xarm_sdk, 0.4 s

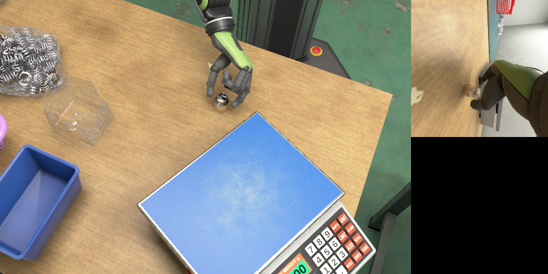R 323 -380 40, 51 -58 -63, 75 66 0, 29, tips 15 16 124, 15 77 125, 7 44 74, -10 40 66. Camera 822 -598 863, -45 16 -88, 34 94 -1
arm.set_servo_cartesian([323.1, -379.6, 39.8, 180.0, 51.0, 131.5])
arm.set_gripper_position(259)
arm.move_thumb(15.2, 16.2, 124.3)
arm.move_index(14.6, 77.3, 125.2)
arm.move_middle(6.6, 43.5, 74.1)
arm.move_ring(-10.1, 40.2, 66.2)

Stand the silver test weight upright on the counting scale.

arm.set_servo_cartesian([322.7, -379.5, 39.8, 180.1, 51.0, 131.5])
arm.set_gripper_position(192)
arm.move_thumb(15.2, 21.2, 124.3)
arm.move_index(14.6, 72.3, 125.2)
arm.move_middle(6.6, 43.4, 74.1)
arm.move_ring(-10.1, 40.2, 66.3)
